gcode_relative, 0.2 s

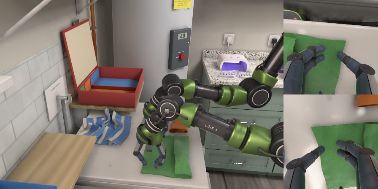R 618 -96 35, -5 0 -100, -100 1 5, 25, tips 0 -21 145, 12 20 146, -12 20 146. L 620 76 35, -5 0 -100, 100 -1 -5, 25, tips 0 22 146, 12 -20 146, -12 -20 146. Base. Camera 575 778 628, 10 -90 -42, -99 -12 1

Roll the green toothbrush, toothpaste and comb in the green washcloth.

T1 G91 G1 X2.3 Y0.6 Z-6.8 A0.3 B-1.1 C0.0 S24.1
T2 G91 G1 X2.6 Y-0.6 Z-7.0 A-0.2 B-1.5 C0.0 S24.6
